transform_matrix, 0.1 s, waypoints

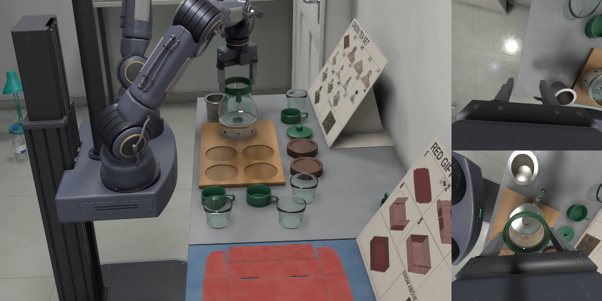R 370 116 173, -2 5 -100, 90 43 1, 92. L 382 399 152, 0 0 -100, 8 -100 0, 55. Base. Camera 265 -1587 871, 3 88 -48, 100 -6 -3
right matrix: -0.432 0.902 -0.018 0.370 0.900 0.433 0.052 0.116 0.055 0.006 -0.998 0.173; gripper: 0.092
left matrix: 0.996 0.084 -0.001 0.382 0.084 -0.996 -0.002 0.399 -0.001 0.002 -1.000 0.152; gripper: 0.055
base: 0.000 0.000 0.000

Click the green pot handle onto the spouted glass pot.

right matrix: -0.432 0.902 0.000 0.370 0.902 0.432 0.002 0.116 0.002 0.001 -1.000 0.161; gripper: 0.083
left matrix: 0.996 0.093 0.003 0.382 0.093 -0.996 0.001 0.398 0.003 0.000 -1.000 0.152
base: 0.000 0.001 -0.001
